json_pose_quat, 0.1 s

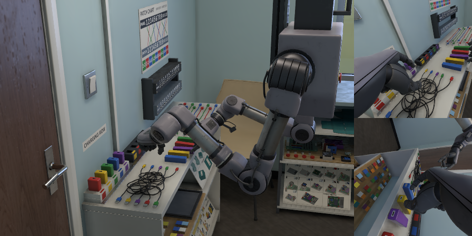R 460 -176 51, 70 12 -71, -8 99 9, 9, tips 21 32 125, 23 78 125, 5 34 76, -11 32 67, -26 33 61. L 499 124 154, 7 -40 -91, -86 44 -26, 15, tips 21 -35 124, 25 -95 126, 5 -35 76, -11 -33 67, -26 -32 61. Base. Camera -91 1417 785, 34 -88 -34, -93 -36 -3
{"right": {"position": [0.460, -0.176, 0.051], "rotation": [0.379, -0.019, 0.924, 0.055], "gripper": 0.009, "thumb": [0.021, 0.032, 0.125], "index": [0.023, 0.078, 0.125], "middle": [0.005, 0.034, 0.076], "ring": [-0.011, 0.032, 0.067], "little": [-0.026, 0.033, 0.061]}, "left": {"position": [0.499, 0.124, 0.154], "rotation": [0.070, 0.491, -0.846, 0.196], "gripper": 0.015, "thumb": [0.021, -0.035, 0.124], "index": [0.025, -0.095, 0.126], "middle": [0.005, -0.035, 0.076], "ring": [-0.011, -0.033, 0.067], "little": [-0.026, -0.032, 0.061]}, "base": [0.000, 0.000, 0.000]}

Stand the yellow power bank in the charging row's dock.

{"right": {"position": [0.467, -0.176, 0.045], "index": [0.023, 0.078, 0.126], "middle": [0.005, 0.034, 0.077], "ring": [-0.010, 0.032, 0.068]}, "left": {"thumb": [0.021, -0.034, 0.125], "ring": [-0.010, -0.033, 0.068], "little": [-0.026, -0.032, 0.062]}}
